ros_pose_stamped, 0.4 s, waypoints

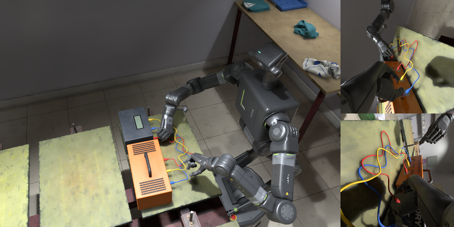R 517 -85 50, 60 1 -80, -2 100 0, 11, tips 15 29 124, 15 65 125, 6 43 74, -10 41 66, -22 39 59. L 435 205 130, 60 0 -80, 0 100 0, 11, tips 15 -29 124, 15 -65 125, 7 -44 74, -10 -40 66, -21 -39 59. Base. Camera 712 876 1286, -17 -66 -73, -97 25 1
right_pose: {position: {x: 0.5165, y: -0.0846, z: 0.0502}, orientation: {x: -0.011, y: 0.949, z: 0.002, w: 0.315}}
right_gripper: {position: 0.0105}
right_thumb: {thumb_x: 0.0151, thumb_y: 0.0288, thumb_z: 0.1243}
right_index: {index_x: 0.0152, index_y: 0.0652, index_z: 0.1251}
right_middle: {middle_x: 0.0064, middle_y: 0.0433, middle_z: 0.0741}
right_ring: {ring_x: -0.0096, ring_y: 0.0407, ring_z: 0.0663}
right_little: {little_x: -0.0216, little_y: 0.0387, little_z: 0.0593}
left_pose: {position: {x: 0.4353, y: 0.2045, z: 0.1295}, orientation: {x: -0.002, y: 0.948, z: 0.001, w: 0.318}}
left_gripper: {position: 0.0106}
left_thumb: {thumb_x: 0.0153, thumb_y: -0.0288, thumb_z: 0.1244}
left_index: {index_x: 0.0153, index_y: -0.0648, index_z: 0.1254}
left_middle: {middle_x: 0.0066, middle_y: -0.0439, middle_z: 0.0740}
left_ring: {ring_x: -0.0097, ring_y: -0.0399, ring_z: 0.0659}
left_little: {little_x: -0.0215, little_y: -0.0393, little_z: 0.0595}
base: {forward: 0.0000, left: 0.0000, turn_left: 0.000}

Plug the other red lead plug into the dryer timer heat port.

right_pose: {position: {x: 0.5166, y: -0.0847, z: 0.0493}, orientation: {x: -0.010, y: 0.949, z: 0.002, w: 0.315}}
right_gripper: {position: 0.0025}
right_thumb: {thumb_x: 0.0152, thumb_y: 0.0350, thumb_z: 0.1243}
right_index: {index_x: 0.0153, index_y: 0.0598, index_z: 0.1252}
right_middle: {middle_x: 0.0063, middle_y: 0.0435, middle_z: 0.0737}
right_ring: {ring_x: -0.0097, ring_y: 0.0407, ring_z: 0.0664}
right_little: {little_x: -0.0214, little_y: 0.0387, little_z: 0.0593}
left_pose: {position: {x: 0.4353, y: 0.2044, z: 0.1295}, orientation: {x: -0.002, y: 0.948, z: 0.001, w: 0.318}}
left_gripper: {position: 0.0109}
left_thumb: {thumb_x: 0.0154, thumb_y: -0.0284, thumb_z: 0.1247}
left_index: {index_x: 0.0152, index_y: -0.0646, index_z: 0.1254}
left_middle: {middle_x: 0.0057, middle_y: -0.0437, middle_z: 0.0737}
left_ring: {ring_x: -0.0098, ring_y: -0.0398, ring_z: 0.0659}
left_little: {little_x: -0.0211, little_y: -0.0396, little_z: 0.0596}
base: {forward: 0.0001, left: 0.0000, turn_left: 0.000}
